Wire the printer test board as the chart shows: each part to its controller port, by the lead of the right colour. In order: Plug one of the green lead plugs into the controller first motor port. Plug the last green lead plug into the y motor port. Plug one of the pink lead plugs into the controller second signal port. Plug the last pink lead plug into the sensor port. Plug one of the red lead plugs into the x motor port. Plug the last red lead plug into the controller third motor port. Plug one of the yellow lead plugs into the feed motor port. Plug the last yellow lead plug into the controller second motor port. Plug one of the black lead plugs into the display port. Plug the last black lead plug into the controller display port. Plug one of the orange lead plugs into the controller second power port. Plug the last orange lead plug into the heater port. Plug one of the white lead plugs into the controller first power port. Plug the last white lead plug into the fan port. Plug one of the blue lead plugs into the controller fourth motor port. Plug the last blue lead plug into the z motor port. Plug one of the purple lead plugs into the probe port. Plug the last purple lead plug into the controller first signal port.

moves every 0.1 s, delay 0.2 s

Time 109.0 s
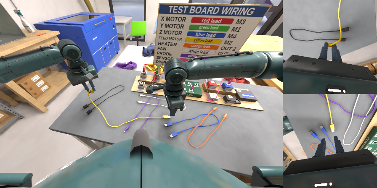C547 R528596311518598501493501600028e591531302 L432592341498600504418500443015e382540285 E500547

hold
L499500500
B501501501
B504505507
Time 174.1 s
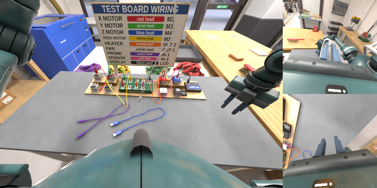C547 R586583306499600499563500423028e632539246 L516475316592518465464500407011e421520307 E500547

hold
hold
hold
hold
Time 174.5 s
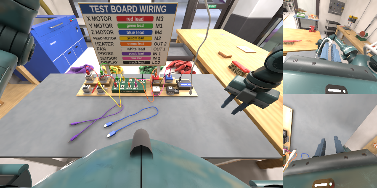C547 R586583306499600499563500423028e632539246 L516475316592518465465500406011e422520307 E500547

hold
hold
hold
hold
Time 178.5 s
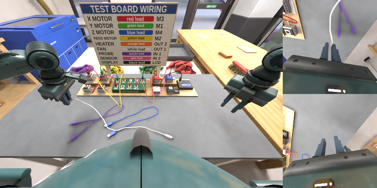C547 R587583307500600499564500423028e632539248 L415587316475597501495500400011e371536268 E500547

L500500500
L501500500
R498500500 L501500500
R492502497500496501500 L503500500
R483504493499490502500 L506501500
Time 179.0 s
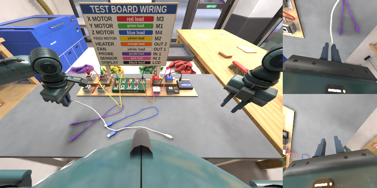C547 R587583308500600499563500423028e632539248 L414588316473596501495500400011e371537268 E500547

R467507488496483504500 L511502500
R454510483494476505500 L516503501
R447513479493472505500 L518504501499499500500
R445513478493471504500 L519503501
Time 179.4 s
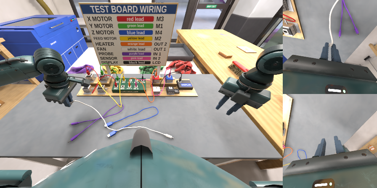C547 R576586304496600495577500436028e630541254 L417589316473596501495500400011e373537272 E500547

R446512478492470504500 L519503501500499499500
R446512478492470503500e471513552 L519503501
R446513478492471502500e461515555 L519504501
R448512479492472501500 L518504501500499500500
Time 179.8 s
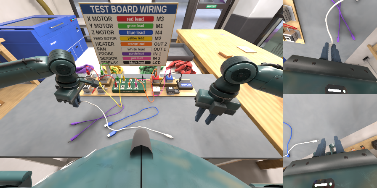C547 R552591294496598482597500477028e620548275 L426590316473596500497500400011e377538278 E500547

R458510483492477501500 L514503500
R471506488495483500500 L510501500
R485503493498491500500 L506500500
hold
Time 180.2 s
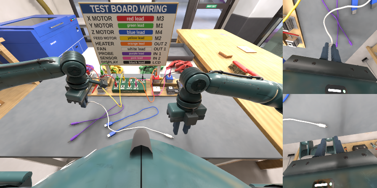C547 R531596285506595470598500517028e602554294 L433591317473596500498500400011e381538283 E500547

hold
R500500501
hold
hold
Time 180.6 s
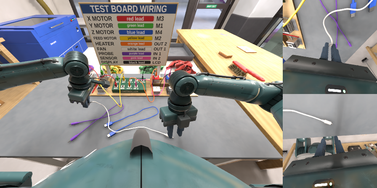C547 R530597285506595470598500520028e601554295 L434591317473596500498500400011e381538284 E500547

hold
L499500500
hold
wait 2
B504500497
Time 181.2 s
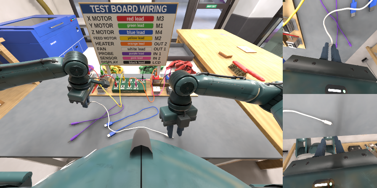C547 R530597285506595470598500519028e601554295 L433591317473596500498500400011e381538284 E500547

B515500489
B527499481
B529499479
B520500485
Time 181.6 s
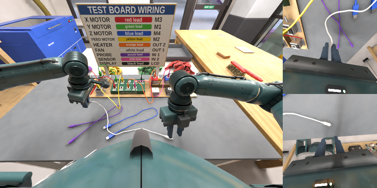C547 R530597285506595470598500519028e600554294 L433591317473596500498500400011e380538281 E500547

hold
hold
hold
L500500501
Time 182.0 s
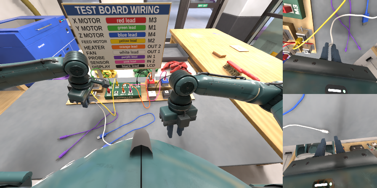C547 R530596285506595470598500519028e601554295 L433591317473596500498500400011e381538284 E500547

hold
hold
hold
hold
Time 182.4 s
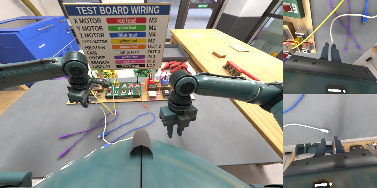C547 R530597285506595470598500519028e601554295 L433591317473596500498500400011e381538284 E500547

R498500499498495500528e497495504
R496500498496488499500e490490510
R494501497494478498500e479486517
R492501496492470497500e468480522
R490501496491465495500e458468526
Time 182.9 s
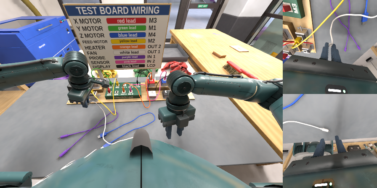C547 R528597284513593467593500537048e596551299 L433591317473596500498500400011e381538284 E500547

R490501496492463494500e450463525
R491503497493463493500e447467519
R493505499494466492500e448474513
R496508500496474494500e459482507
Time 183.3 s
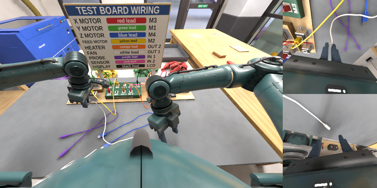C547 R524597282537588469565500576056e575536309 L433591317473596500498500400011e381538284 E500547

R498510500497483496500e473494503
R499507500499492498500
hold
hold
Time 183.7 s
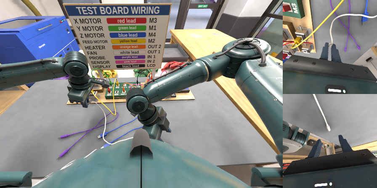C547 R523601282554582480535500594056e562532311 L433591317473596500498500400011e381538284 E500547

hold
R502506499500500500472
R504513499
R506522498
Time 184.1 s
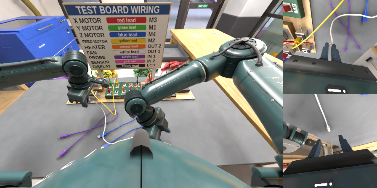C547 R523602282554582480535500594056e562533311 L433591317473596500498500400011e381538284 E500547

R506527497500499500500
R504522498
R501514499500500501471
R500507500
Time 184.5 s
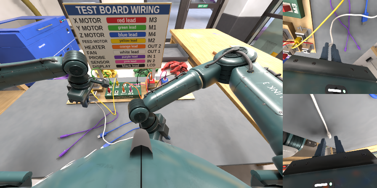C547 R525612281554582481534500594028e563539311 L433591317473596500498500400011e381538284 E500547

R500502500500500500500
hold
hold
hold
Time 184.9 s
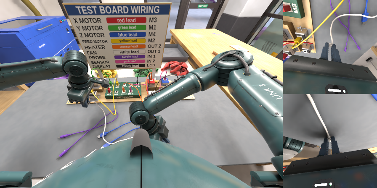C547 R525613281554582481534500594011e563540311 L433591317473596500498500400011e381538284 E500547

hold
hold
hold
R500500499
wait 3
R500493501500500501500 L504496506500500498500
R499484503501500503500 L509490513500500496500
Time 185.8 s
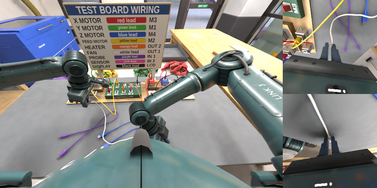C547 R525613281554582480534500594011e563540311 L433591317473596500498500400011e381538284 E500547

R500470509503501508500 L518482521500499492500
R502457516505502514500 L525475525500498489500
R503450525507502520500 L531468521500499487500
R505450532509502523500e561470475 L535467512501499486500
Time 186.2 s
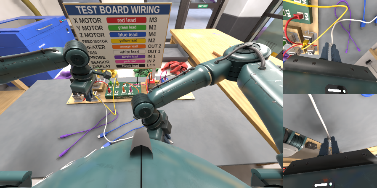C547 R525601285543589484535500594011e573531309 L441583325484599500499499400011e385536288 E500547

R507457541510502525500e566480467 L540475504501499486500
R510466548510502526500e561496463 L542486501500499486500
R513475555510502526500e554508462 L534498512500499487500
R514480560511502526500e546514463 L525506527500498486500
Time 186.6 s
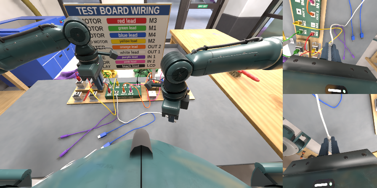C547 R528582302507600496537501593011e600523296 L457573328505600500500500400011e390534293 E500547

R514484561511502526500e536517467 L517511541500498486500
R514489561512503525500 L511512549500499486500
R511503559512503525500 L508512552501499487500
R507518555512502526500 L508513552501499487500
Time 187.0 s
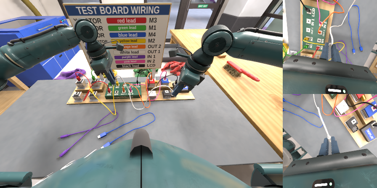C547 R535574328468594513540501592011e616530282 L466576344526597500502499400011e396539297 E500547

R504526547512502526500 L507517545501499487500e516512509
R501530539512502525500 L505522536502498487500
R498532526510502521500 L502528524502498489500
R496532516508502517500 L500532514501499491500
